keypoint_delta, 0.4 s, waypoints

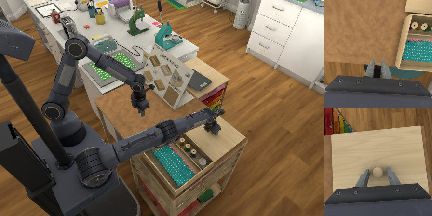R 310 1123 825, 29 93 23, 61 0 -79, 50. L -119 958 830, 0 100 0, 61 0 -79, 19. Base. Camera 1156, 0 74 67, 100 0 0

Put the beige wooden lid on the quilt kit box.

R500500500528501465473501536 L500500500
